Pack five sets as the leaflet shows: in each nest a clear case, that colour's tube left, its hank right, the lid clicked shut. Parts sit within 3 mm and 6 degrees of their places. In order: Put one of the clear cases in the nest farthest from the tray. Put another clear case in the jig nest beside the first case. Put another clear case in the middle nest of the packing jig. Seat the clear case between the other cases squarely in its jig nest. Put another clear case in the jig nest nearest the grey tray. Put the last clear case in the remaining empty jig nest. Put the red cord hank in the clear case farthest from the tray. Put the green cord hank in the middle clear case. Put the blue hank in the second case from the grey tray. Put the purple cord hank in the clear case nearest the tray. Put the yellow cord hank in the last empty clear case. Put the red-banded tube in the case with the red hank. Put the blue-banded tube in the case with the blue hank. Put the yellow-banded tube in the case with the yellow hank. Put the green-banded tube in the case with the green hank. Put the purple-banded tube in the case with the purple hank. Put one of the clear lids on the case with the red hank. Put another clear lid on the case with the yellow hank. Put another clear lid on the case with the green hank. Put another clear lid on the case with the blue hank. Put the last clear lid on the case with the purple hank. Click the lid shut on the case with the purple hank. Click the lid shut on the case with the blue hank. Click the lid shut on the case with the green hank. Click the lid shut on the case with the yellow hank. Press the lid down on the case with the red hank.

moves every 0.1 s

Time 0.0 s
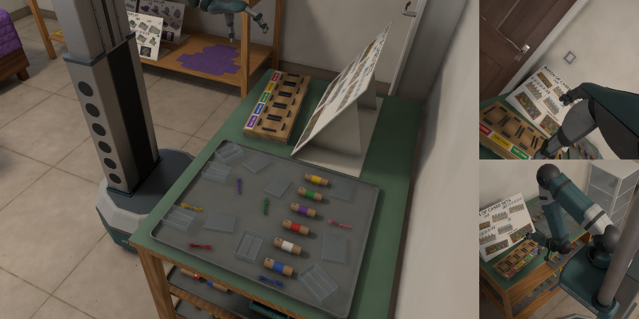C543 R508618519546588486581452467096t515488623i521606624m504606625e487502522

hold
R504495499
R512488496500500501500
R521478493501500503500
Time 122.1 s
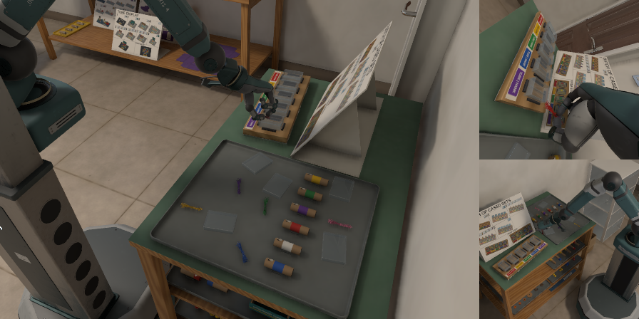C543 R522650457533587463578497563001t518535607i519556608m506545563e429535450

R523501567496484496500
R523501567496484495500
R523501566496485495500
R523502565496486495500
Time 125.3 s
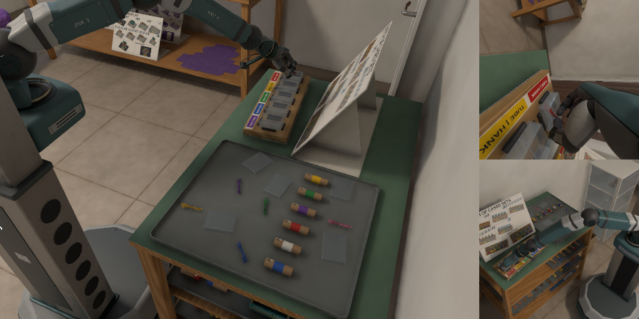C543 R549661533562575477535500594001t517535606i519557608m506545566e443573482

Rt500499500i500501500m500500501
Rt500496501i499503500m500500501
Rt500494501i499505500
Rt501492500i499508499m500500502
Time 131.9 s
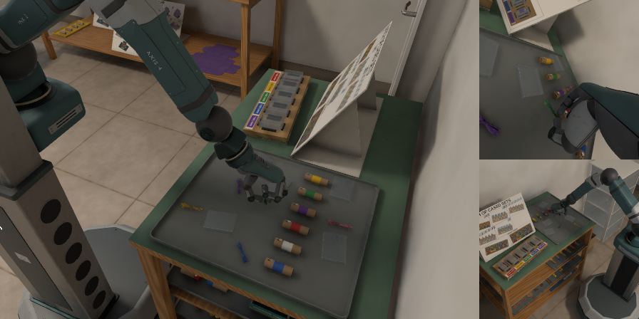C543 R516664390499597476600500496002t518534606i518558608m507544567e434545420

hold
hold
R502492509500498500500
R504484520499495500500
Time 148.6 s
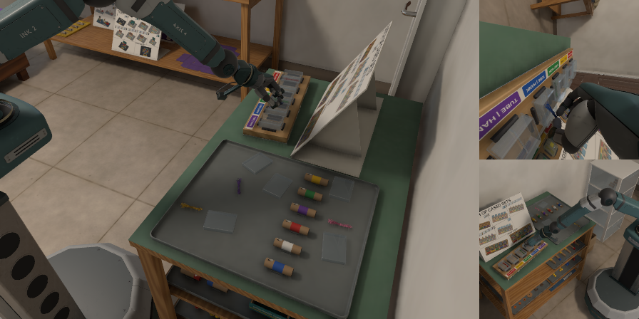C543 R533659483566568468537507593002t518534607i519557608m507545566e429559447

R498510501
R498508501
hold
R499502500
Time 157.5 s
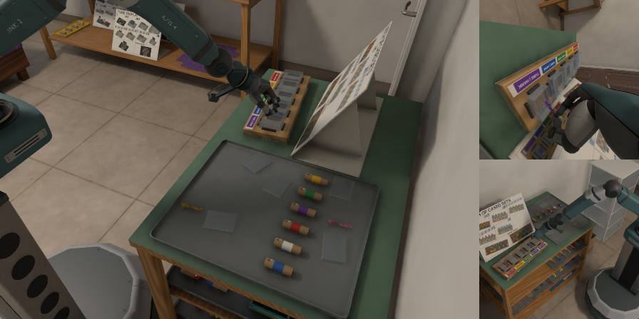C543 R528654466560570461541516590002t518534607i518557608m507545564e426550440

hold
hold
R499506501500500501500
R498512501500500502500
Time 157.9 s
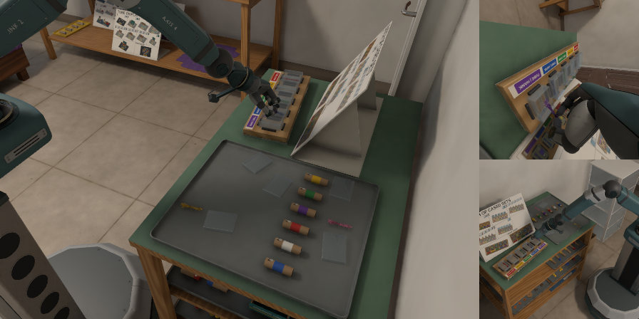C543 R528655466559570461541516590001t518534606i518557608m507544566e426550440

R498515501
R498512501
R498509501
R498507501
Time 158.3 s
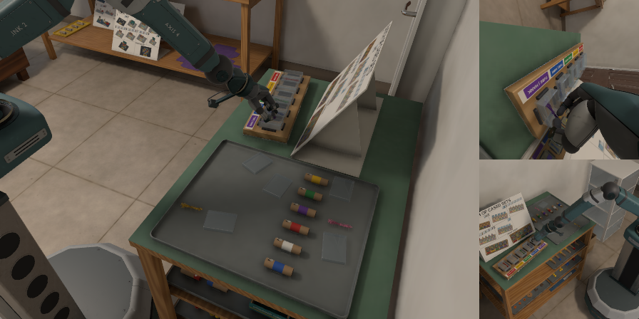C543 R527660466559571461541516590001t518534606i518557608m507544566e428553441

R498505501
hold
hold
hold
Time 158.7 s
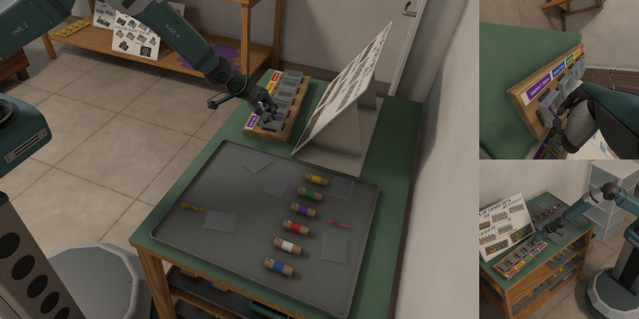C543 R527661467559571461540516590001t518534606i518557608m507544566e428553441

R500500499
R499500498t500502499
Rt500501500i500499500
R498500499t500499500i500501500
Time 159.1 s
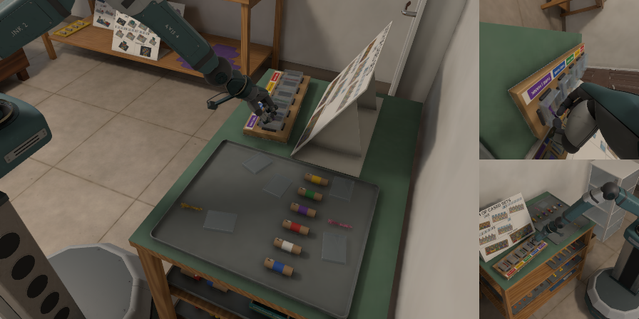C543 R527661466559571461541516590001t517534607i518557609m507544566e428553441

Rt500496501i500504500
R499498499t500494502i499506500
R498490497t500496500i499507500m500500504
R494481492500501500500i499504499m500500506
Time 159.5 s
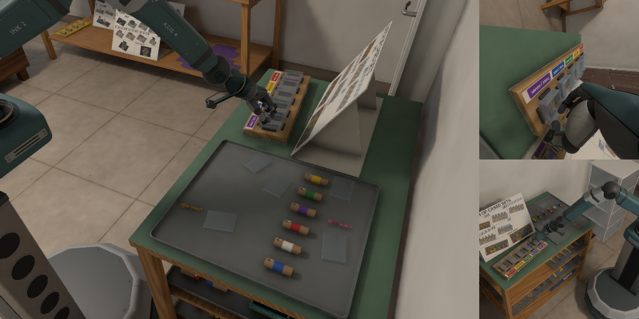C543 R526658465559571460541516590010t517529607i518564608m507544568e427552441

R485479478500503498500m499500506
R474485463501504497500t500497500i500503500m499500504
R467491453501506495500m500500503
R465494449500507494500t500498500
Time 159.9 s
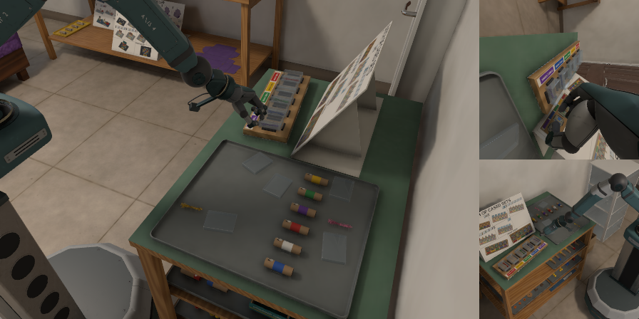C543 R515653450560568457547513587013t517527607i517567608m506543574e421542435

R464497447500507493500m500500501
R464499446500508493500
R464502445500509493500
R464504445499509493500
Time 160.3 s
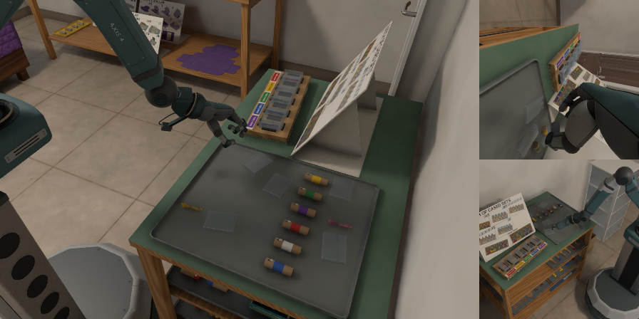C543 R500652430561562451558507581014t518527607i518567608m506543574e416535427

R464507445498509493500
R464509445498510493500
R465512445499511494500
R466515447499511494500
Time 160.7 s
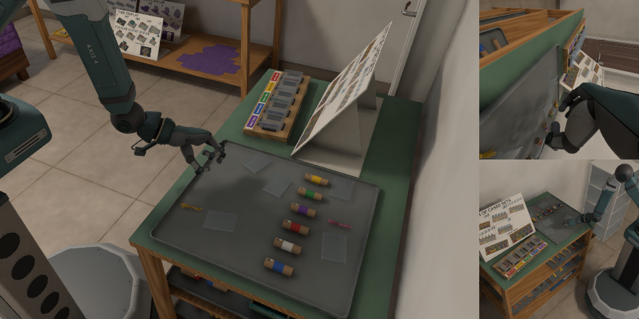C543 R485656408559556442569502572014t518527607i518567608m506543574e417535418

R470518453498510495500
R475519461498509496500
R483516473499506498500
R490512484499504499500
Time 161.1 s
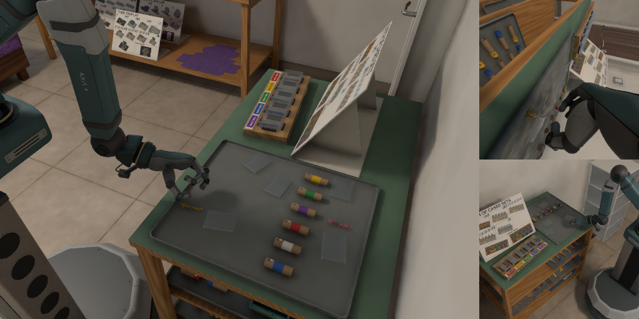C543 R476662395555552435576500565014t518527607i518567608m506543574e423542410

R495507491
R498504495
R499502497500501500500
hold
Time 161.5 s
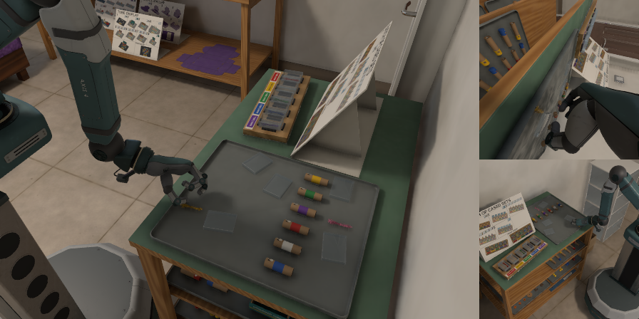C543 R475664393554551434577500563014t518527607i518567608m506543574e424545408

hold
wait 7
R500510500
R500519500
R500523500
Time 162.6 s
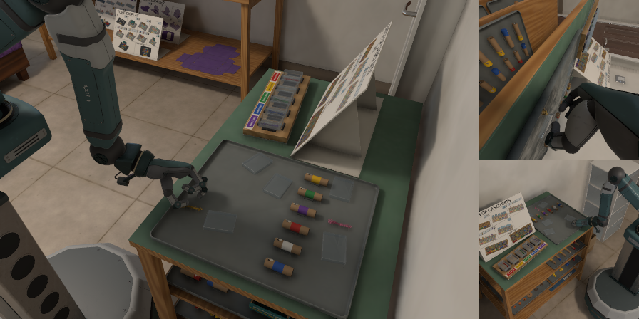C543 R475668393554552434577500563014t518527607i518567608m506543574e427548407

R500519500t500502500i500499500
R500510499503501502500t500503499i500497499m500500499
R500503498506503504500t500503500i500497500m500500501
R500500497507504505500t501502499i500498499m500500499
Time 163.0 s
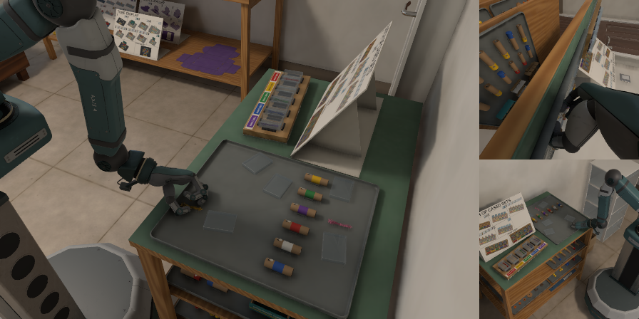C543 R475673392552555435579500562011t517529606i518565608m506543574e429552407

R500500497507504506500t501504499i501496499m500500497
R501500496509506507500t501505498i501495497
R500500494511508507500i501495498m500500497
R500500493512509507500t501503499m500500497
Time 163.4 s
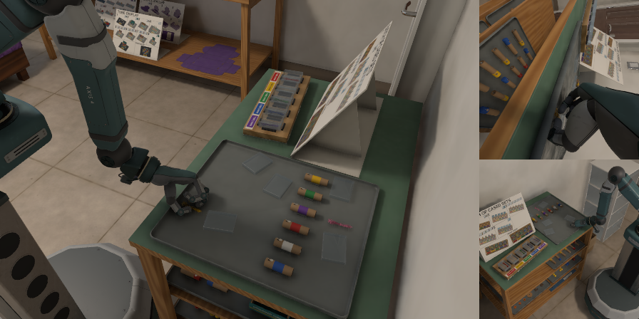C543 R475673391541568439583500555003t518534604i518561605m506543571e425546406

R499499493512510507500t500500501i500500501m500500497
R499499493512510507500t500496502i499504502m500500497
R498499493512511507500i499504502m500500505
R497499492512512506500t500496502
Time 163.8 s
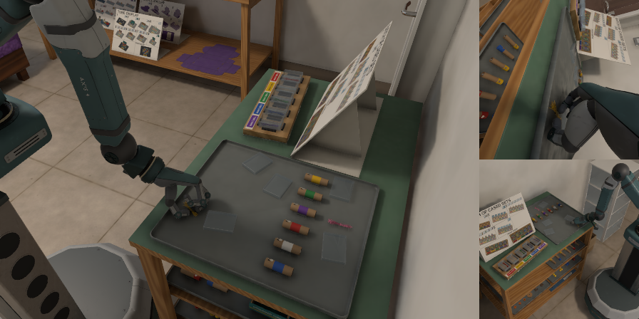C543 R474673388525581447590500543006t518532605i518563607m506543569e421542404

R497500493510510504500t500497501i500502501m500500506
Ri500501501
hold
R500500500500500500500
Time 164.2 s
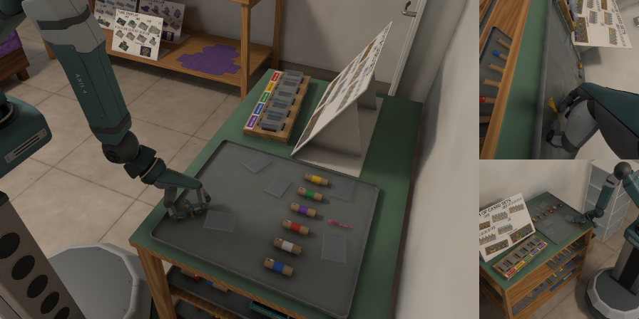C543 R473673387518586452594500534009t518530606i518564608m506543574e419540403

R499500500501501500500
R499501499502502501500
R497501497505505502500i500499500
R496501494508509503500
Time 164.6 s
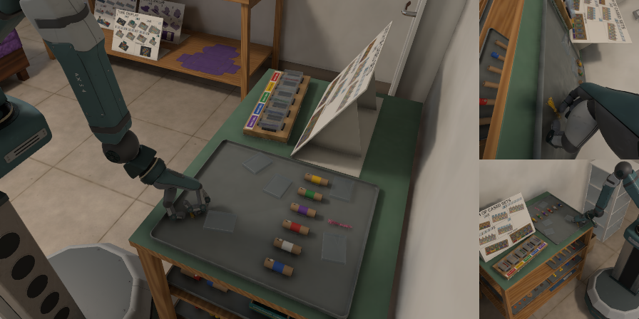C543 R472674386514589456596500529009t518529606i518565608m506543574e419539403

R495501493509511503500
R495501494508510502500
R495501495507508501500
R496500496505507501500
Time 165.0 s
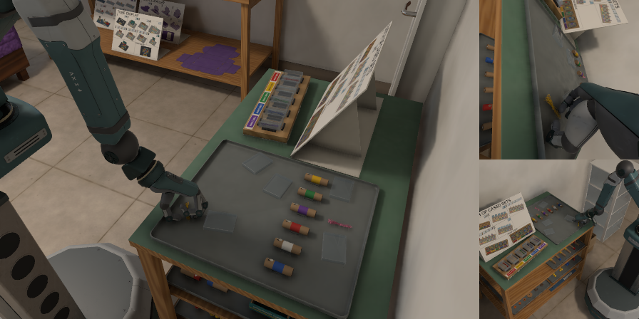C543 R470674385506593464599500516009t518529606i518564608m506543574e417538402

R497500497504505501500
hold
hold
Rt500502500i500497500
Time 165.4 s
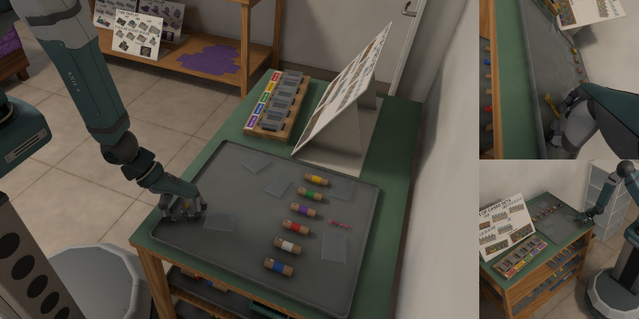C543 R469674384504594467599500513009t518530606i518564608m506543574e417538401

Ri500498500
Rt500504499i500497499m500500498
Rt500506498i501495498m500500497
Ri501495498m500500497
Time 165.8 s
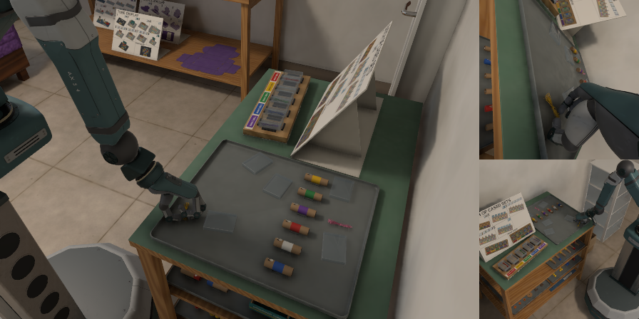C543 R469674384504594467599500513002t518534605i518560606m506543572e417538401

R500500500t501504498i501496498m500500497
Rt500502500i500498500
Rt500501500i500499500m500500499
Rt500499501i500501500m500500502
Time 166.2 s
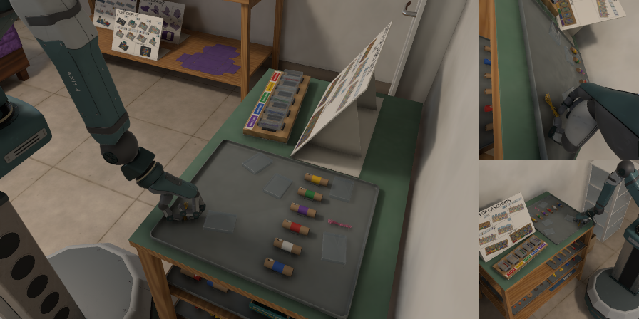C543 R469674384504594467599500513001t518535605i518559607m506543570e417538401

Rt500497502i500503500m500500502
Rt500497500
hold
Rt500498500i500502500m500500501
Rt500498500i499502500m500500502
Rt500497501i499502501
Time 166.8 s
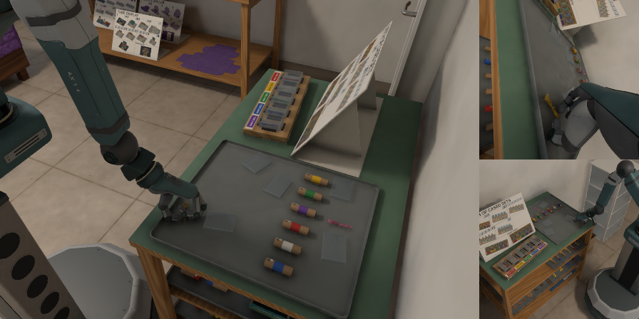C543 R469674384504594467599500513007t518532606i518563607m506543573e417538401

hold
hold
Rt500505500i501496500m500501501
Rt500505500
Ri501495500m500500501
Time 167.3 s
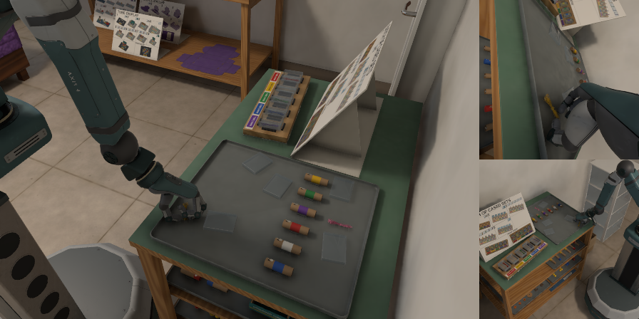C543 R469674384504594467599500513005t518533606i518561607m506544574e417538401

Rt500502500i500496500
Ri500496500
Rt500497500i500499500
Rt500500499i500498499m500500498
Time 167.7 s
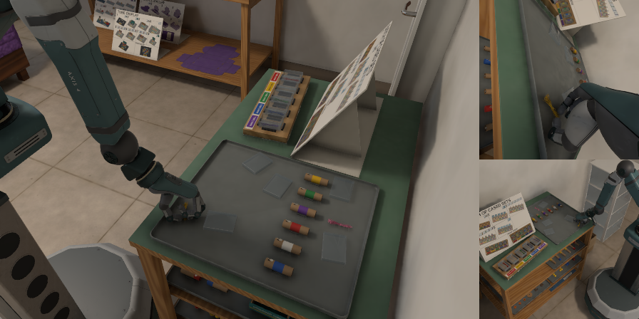C543 R469674384504594467599500513002t518534607i518559608m506543575e417538401

Rt500501498m500500497
R500499500t500503499i500497499m500500497
R500495500i501497499m500500497
R500490500m500500497
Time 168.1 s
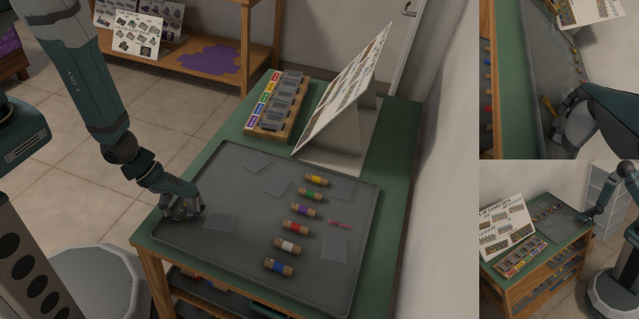C543 R469673384504594467599500513002t517534606i519557607m507543571e416537401

R500483500t501504499i501496499m500500497
R499480500m500500497
R500481500t501505498i501495498m500500497
R500486500t501507497i501494497m500500497
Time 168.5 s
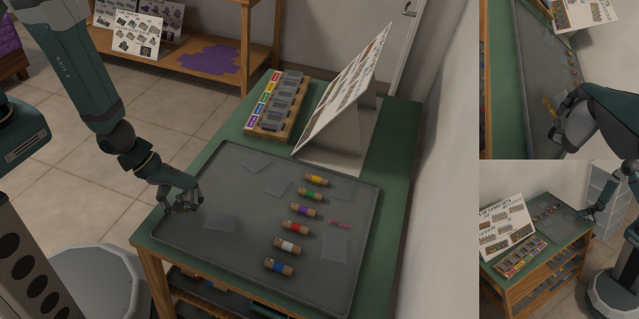C543 R469666384504594467599500513001t518534607i519557608m507543567e411532403

R500492500
Rm500501498
Rm500501498
hold
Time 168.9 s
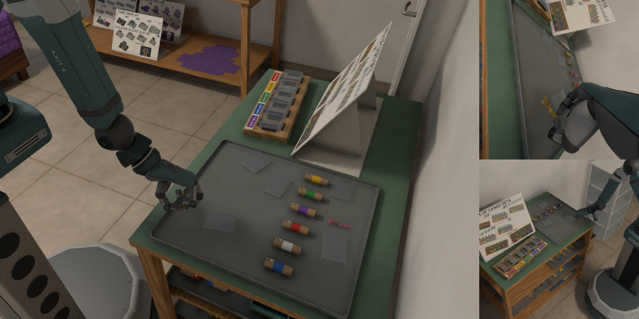C543 R469664384504594467599500513002t518534607i519557608m507544564e409530404

R502498502500499500500
R507492510499496500500
R513486521499493499500
R520482535498489499500
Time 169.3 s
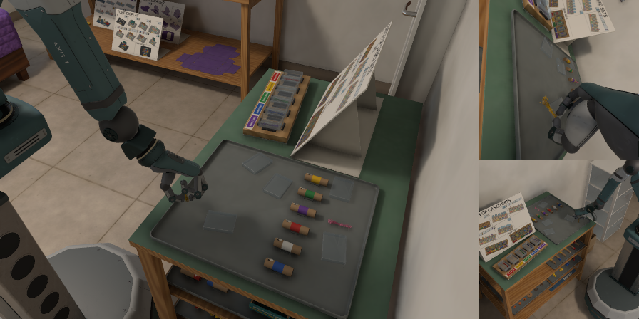C543 R473660390507594466598500519002t518534607i519557608m507544564e408529406

R525482546497485498500
R529483553496483497500
R531486557496482496500
R532488559496482496500
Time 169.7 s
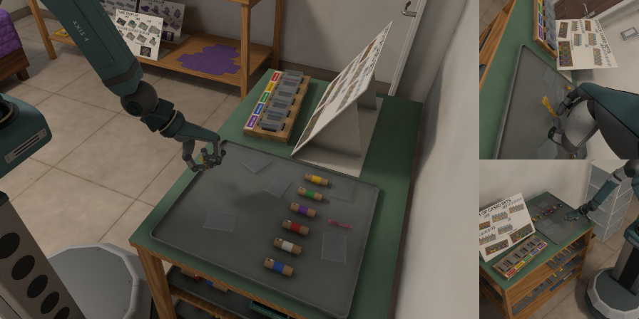C543 R485653410520591463591498542002t518534607i519557608m507544564e407527415

R532491560496482496500
R532493561496482495500
R532494561496483494500
R533495561496484494500
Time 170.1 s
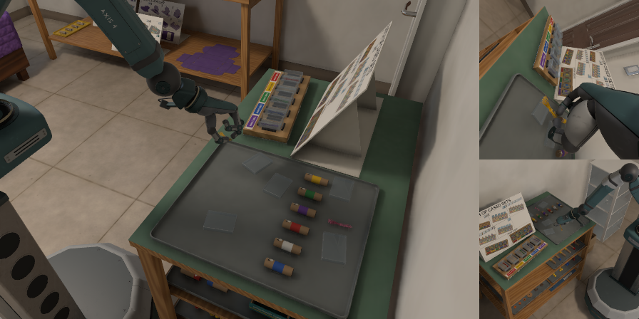C543 R498650434534587464578496563002t518534607i519557608m507544564e411530424

R532496561496484494500
R532498561496485494500
R532498560496486494500
R532499560496486493500
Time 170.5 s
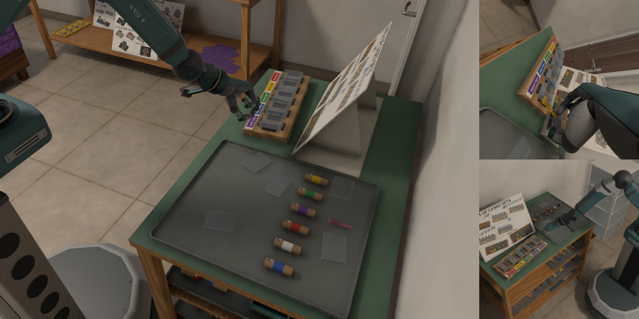C543 R512649457548581467563495578002t518534607i519557608m507544564e416536434

R532500560496487493500
R532501560497488493500
R532501560497488493500
R532503560497489493500
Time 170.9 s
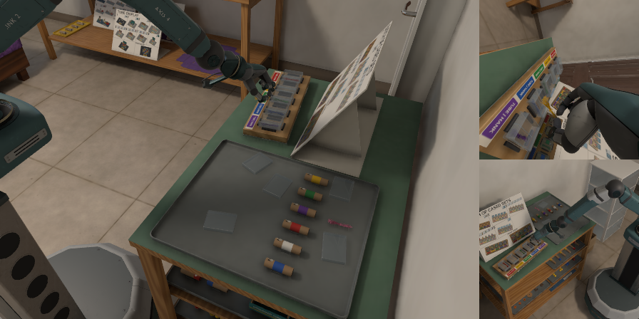C543 R526649481560575472548494588002t518534607i519557608m507544564e422547444

R532504559497489493500
R532505559497490493500
R531506557498491493500
R528508552498493494500
